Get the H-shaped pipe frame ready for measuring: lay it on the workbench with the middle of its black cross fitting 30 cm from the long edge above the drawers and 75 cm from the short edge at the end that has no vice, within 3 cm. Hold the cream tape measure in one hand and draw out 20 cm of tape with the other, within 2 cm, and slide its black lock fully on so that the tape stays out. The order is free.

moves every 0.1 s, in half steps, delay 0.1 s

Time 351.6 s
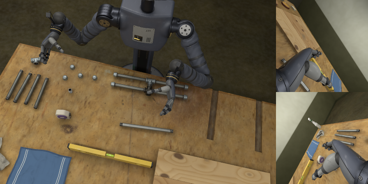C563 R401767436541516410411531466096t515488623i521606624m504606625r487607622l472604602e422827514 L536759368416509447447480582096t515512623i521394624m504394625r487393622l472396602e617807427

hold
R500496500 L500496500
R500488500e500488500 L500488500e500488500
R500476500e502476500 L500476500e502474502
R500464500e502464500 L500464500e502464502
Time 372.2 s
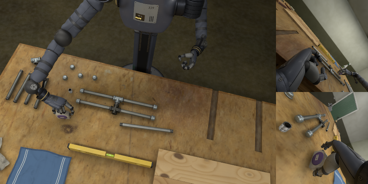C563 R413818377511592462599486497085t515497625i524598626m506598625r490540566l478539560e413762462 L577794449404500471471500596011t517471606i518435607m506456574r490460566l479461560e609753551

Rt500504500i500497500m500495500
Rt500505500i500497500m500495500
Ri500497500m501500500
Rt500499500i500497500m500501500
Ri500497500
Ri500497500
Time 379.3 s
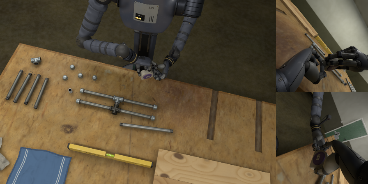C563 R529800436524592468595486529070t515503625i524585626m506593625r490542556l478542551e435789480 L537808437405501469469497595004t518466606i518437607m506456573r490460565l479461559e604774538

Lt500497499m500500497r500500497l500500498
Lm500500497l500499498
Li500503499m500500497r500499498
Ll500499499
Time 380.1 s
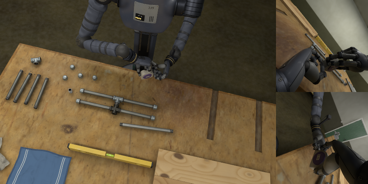C563 R529800436524592468594486529070t516504625i523585626m506593625r490543556l478542551e435789480 L539808437405501469469497595004t517466606i518438607m507456568r490459561l478460555e606772539

R500502500 L555502520
L565502524
R500504500 L571504525
R500508500 L575508525
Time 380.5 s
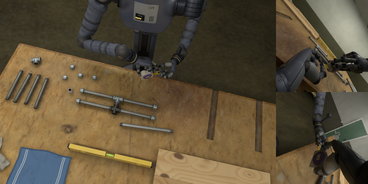C563 R529801436524592468594486530070t516504625i523585626m506593625r490543556l478542551e435789480 L550808441405501469469497595004t518466606i518438607m507456568r490459561l478460555e612767541

R498508500498502502500 L579510526
R498510502 L579510526e521474506
R500514502t499522499i500489499m500488499 L575516525498500500500
R500520500 L571522525
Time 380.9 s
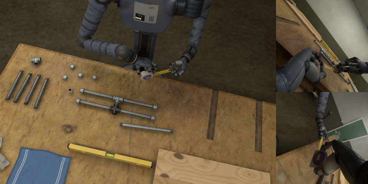C563 R529803436523592467595486529070t516504625i523585626m506593625r490543556l478542551e435789482 L568810446405501469469497595004t518466606i518438607m507456568r490459561l478460555e618760542

R498522500498502500500 L565524522
R498524500 L558524516
R500526502 L545526512498502502500
R500526502 L533530510
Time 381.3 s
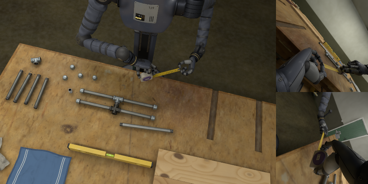C563 R529808436523591467595486528070t515504625i524585625m506593625r490543556l478542551e434790484 L582815451405501469469498595004t518466606i518438607m507456568r490459561l478460555e622759541

R498528500498502502500 L520532504
R498528500e503506519 L508530499498502500500
R498524502498500500500 L500526498
R500518500 L500520500
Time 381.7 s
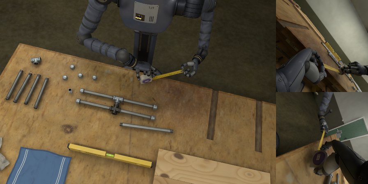C563 R529815436522591466595487528070t515504625i524585625m506593625r490543556l478542551e434791488 L587823452404500471471500596004t518466606i518438607m507456568r490459561l478460555e623764536

R500514500 L500516500
R500512502498502500500 L500514498
R500508502 L500510498
R500504500 L500506500
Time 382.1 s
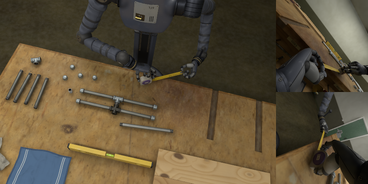C563 R529818436523591465595487527070t515504625i524585625m506593625r490543556l478542551e434791490 L587826452404500471471500596004t518466606i518438607m507456568r490459561l478460555e622766535

R498502500 L502504502
Lt501495498i501505498m500500499r499499499l501500499
Lr499499498l501500498
Lt501494497i501506498m500499498
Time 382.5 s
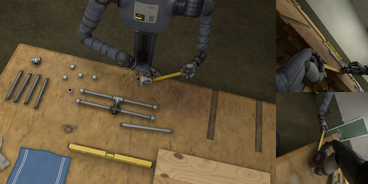C563 R529819436523591464595487527070t515504625i524585625m506593625r490543556l478542551e434791490 L587827452404500471471500596004t517466606i518438607m507456567r490458560l479460555e622766534

R500502498t501517500i499491500m500491500 Lt501493496i501506497m500499498r500499498l500499498
Rt500506500i500497500m500497500 Lt500492496i501507497m500499498r500499498
Rt500499500i500501500m500501500 Lm500500498r500499498l500499498
Rt500498500i500502500m500502500
Rt500497500i500503500m500503500
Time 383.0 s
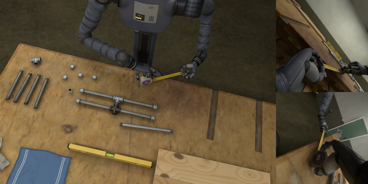C563 R529819436523591464595487527074t515502624i524587625m506595625r490543556l478542551e434791490 L587827452404500471471500596004t517466607i518438608m507455564r490457557l478458551e622766534

hold
R500498500t500499500
hold
R500494500
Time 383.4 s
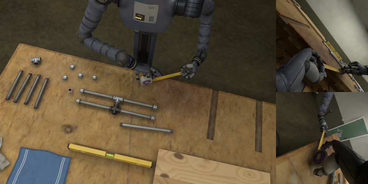C563 R529819436522591464595487527079t514500624i524590625m507598625r490543556l478542551e434791490 L587827452404500471471500596004t517466607i518438608m507456564r490457557l478458551e622766534

R500490500m499499500
R500488500t501504500m499500500r500497510l501497509
R500492500i499498500m500498500
Rt501511501i499494500m500495500r500499506l501499505 L500500500498500500500
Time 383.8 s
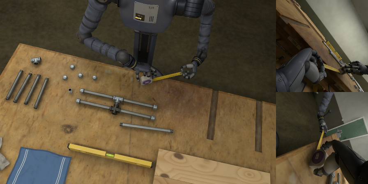C563 R529817436522591464595487527076t515503624i524591625m506598625r490540564l479539557e434791489 L587827452404500471471500596004t517466607i518438608m507456564r490457557l478458551e622766534

Rt501518500i499489500m500491500r500501498l500501498
R498502500t501521499i499487500m500490500r500500497l501500497
R498508500t500517499r500500497l501500498
R498516500i499486500m500492500r500500497l500501498
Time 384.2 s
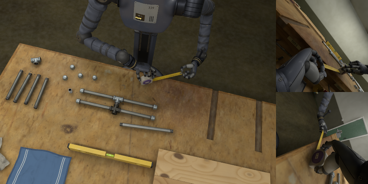C563 R529817436523590464595487527067t515509625i524590625m506593625r490540562l479539556e434791489 L587827452404500471471501596004t517466607i518438608m507456564r490457557l478458551e622767534

R500520500t501511499i499488500m500494500l500500498
R500526498t502507500i499490500m500496500r500500497l500500498
R500530498t503504500i500492500m501498500r500501497l500501498
R498526498t503503500i500495500m501500500r500501498l500501499
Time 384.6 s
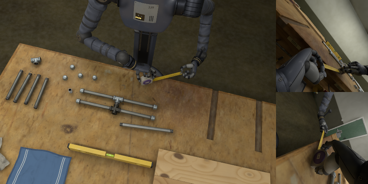C563 R530819436524590464595486527068t513507624i524589625m505591625r491541559l479540554e434791490 L587827452404500471471501596004t517466607i518438608m507456564r490457557l478458551e622767534

R498528498t501502500i500499500m500500501r500500501
R498530498t499501500i500501500m500501501l500499501
Rt499500500i500502500m501502502
R498526498503500509500i500502500
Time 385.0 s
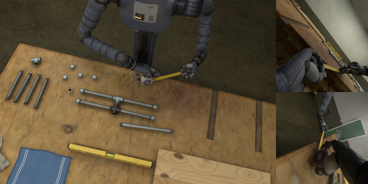C563 R530820436526589463595484528071t513505624i524590625m504592623r491541559l479540553e433791491 L587827452404500471471501596004t517466607i518438608m507456564r490457557l478458551e622767534

Rm502502503
hold
Rt502500500i500494500m503499503r499500507l500499506 Lt501494497i501506497m500500499r500500499
R498516498i500493500 Lt500498499i500502499
R498510498i500498500m503498502 Lt500501500i500499500m500500501r500500501
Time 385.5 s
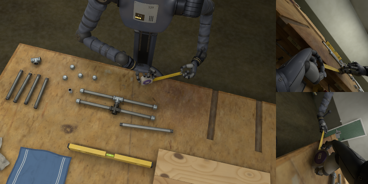C563 R530820436526589464595484528071t513505624i524590625m503592623r490540563l478539557e433791491 L587827452404500471471501596004t517466607i518438608m507455563r490457556l478458551e622767534

R499506496t502510500i499495501m503494502r500500501l501500500 Lt500502500i500498500m500500501r500500501
R496502497t501519499i499490500m502490501r500500497l501501498 L504500499t500504502i500496500
R496500497t501525498i498486500m501486500 L514500502t500505501i499495500
R498498498t501523498r500500497l501500497 L525496508t499512500i498489500m500501504r500502503l500502504
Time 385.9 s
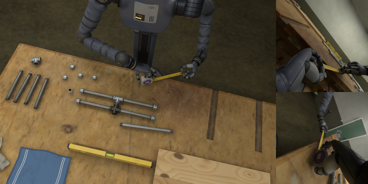C563 R529819436524590464595486528069t515507624i525589625m505592624r490541564l479539558e433791490 L588827452404500471471501596009t517469608i518435608m507456564r490457557l478458551e622767534

R498486500t501524498i498486500m501485500r500500497l501500498 L534486512t498517504i497482507m500501507r500501503l500501503
R498468500l501500498 L540474515t498518512i498478517m500501507r500503504l501502506e514474511
R496442497m501486499r500500497l500500498 L532458512t499523516i499475516m500500506r500502504l501501504e513466517
R489424492 L519446507t501522511i500485508l501501504e515458521
